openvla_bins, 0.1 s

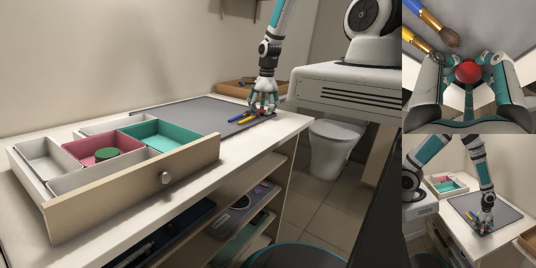R 260 -98 1012, -4 92 38, 79 -20 57, 51, tips 0 -33 146, 31 -10 146, 19 27 146, -20 28 146, -33 -11 146. Base. Camera 1103, 4 -92 -38

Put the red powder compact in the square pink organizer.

129 123 126 128 128 128 58 128 128 128 128 128 128 128 128 128 128 128 128 128 128 128 128 128 128
